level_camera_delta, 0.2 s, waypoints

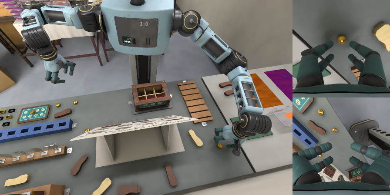R -405 510 470, 0 100 0, 41 0 91, 35, tips 19 -25 110, 19 26 110, -19 26 110, -19 -26 110. L 360 649 203, 1 100 5, -94 -1 34, 35, tips 19 26 131, 19 -26 131, -19 -26 131, -19 26 131. Base. Camera 691, 0 82 57, 100 1 0

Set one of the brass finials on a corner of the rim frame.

R500500500500500500500t500500500i500500499m500500499r500500500 L500500501505500497501t500500500i500500500m500499500r500501500 B500500500
